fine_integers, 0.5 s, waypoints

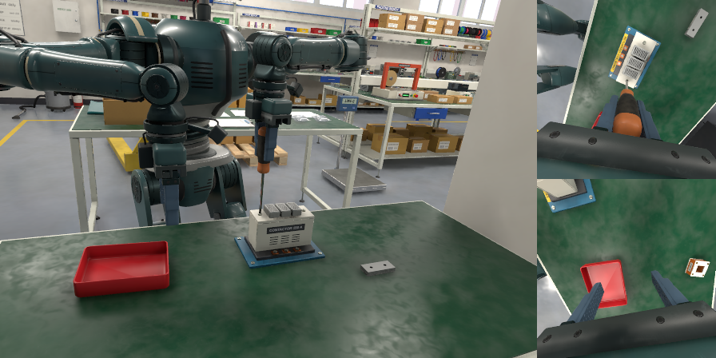R 423 -304 189, 2 0 -100, 94 -35 2, 80. L 395 -67 248, 0 0 -100, 99 -16 0, 29. Base. Camera 960 -567 470, -69 63 -35, 65 75 8
42323,-30431,18902,25721,17924,278,8044,39495,-6695,24807,-23911,-20332,-7,2919,0,0,0

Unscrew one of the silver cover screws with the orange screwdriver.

42345,-30437,18889,25715,17920,289,8044,39492,-6696,25207,-27993,-14191,-21,84,-13,-5,0
